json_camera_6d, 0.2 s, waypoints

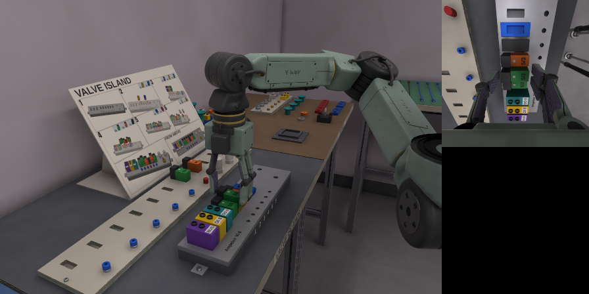R 18 89 692, 2 92 38, 89 16 -43, 61. Base. Camera 425, -2 -92 -38
{"arm": {"position": [0.018, 0.089, 0.692], "rotation": [0.457, -0.346, 0.819, 0.889, 0.158, -0.429], "gripper": 0.061}, "base": [0.000, 0.000, 0.000]}

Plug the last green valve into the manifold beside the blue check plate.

{"arm": {"position": [0.017, 0.074, 0.689], "rotation": [0.456, -0.346, 0.820, 0.890, 0.160, -0.428], "gripper": 0.061}, "base": [0.000, 0.000, 0.000]}
